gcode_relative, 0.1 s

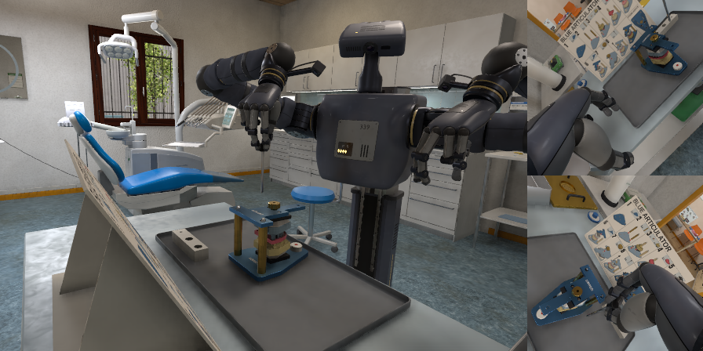R 479 -55 256, 0 0 -100, 97 25 0, 5, tips 15 36 124, 24 54 126, 6 59 125, -11 42 56, -22 42 51. L 390 279 227, 0 1 -100, -87 50 0, 68, tips 15 -5 125, 24 -88 125, 6 -88 126, -10 -40 66, -22 -39 59. Camera 1031 389 330, -76 -61 -20, -63 77 3

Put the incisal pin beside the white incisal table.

T1 G91 G1 X-9.0 Y17.5 Z-0.1 A0.0 B0.0 C0.0 S0.0
T2 G91 G1 X0.0 Y0.0 Z0.0 A0.0 B0.0 C0.0 S68.3
